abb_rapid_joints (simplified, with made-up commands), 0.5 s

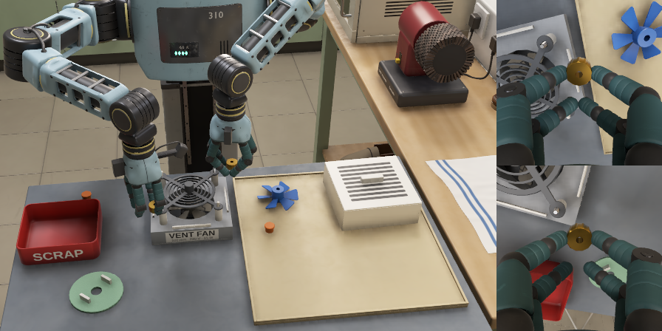R joints 101 32 -100 82 -80 87 -147, 536 -148 122, -1 0 -100, 96 27 0, 20, tips 19 -18 131, 19 19 132, -19 12 130, -19 -15 130. L joints 135 8 -134 100 -44 57 136, 434 33 123, 0 0 -100, 24 97 0, 20, tips 19 18 131, 19 -18 131, -19 -9 128, -19 7 128. Torso joints 683. Base. Camera 1542 -82 977, -79 11 -61, 13 99 0
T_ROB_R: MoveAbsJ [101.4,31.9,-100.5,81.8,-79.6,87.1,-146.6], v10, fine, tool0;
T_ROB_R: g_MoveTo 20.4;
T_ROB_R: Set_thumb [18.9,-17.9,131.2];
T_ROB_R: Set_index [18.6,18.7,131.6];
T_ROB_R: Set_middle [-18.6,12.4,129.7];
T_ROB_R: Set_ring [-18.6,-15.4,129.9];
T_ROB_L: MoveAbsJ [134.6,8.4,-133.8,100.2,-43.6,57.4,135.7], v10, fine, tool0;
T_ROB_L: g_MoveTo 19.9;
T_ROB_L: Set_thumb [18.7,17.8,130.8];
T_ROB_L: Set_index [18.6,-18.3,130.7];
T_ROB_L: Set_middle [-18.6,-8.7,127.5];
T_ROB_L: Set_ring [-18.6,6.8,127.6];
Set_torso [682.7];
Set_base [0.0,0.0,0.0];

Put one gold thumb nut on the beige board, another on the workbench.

T_ROB_R: MoveAbsJ [99.9,28.3,-103.9,72.7,-79.0,84.4,-93.8], v80, fine, tool0;
T_ROB_R: g_MoveTo 5.3;
T_ROB_R: Set_thumb [18.9,-14.9,130.2];
T_ROB_R: Set_index [19.6,13.7,129.6];
T_ROB_R: Set_middle [-18.6,12.7,129.8];
T_ROB_R: Set_ring [-18.6,-14.9,129.9];
T_ROB_L: MoveAbsJ [118.6,27.6,-126.0,89.7,-62.9,70.2,77.7], v300, fine, tool0;
T_ROB_L: g_MoveTo 5.2;
T_ROB_L: Set_thumb [18.7,11.2,129.1];
T_ROB_L: Set_index [18.6,-8.5,127.8];
T_ROB_L: Set_middle [-18.6,-10.7,128.8];
T_ROB_L: Set_ring [-18.6,8.6,128.1];
Set_base [-0.2,0.1,0.0];
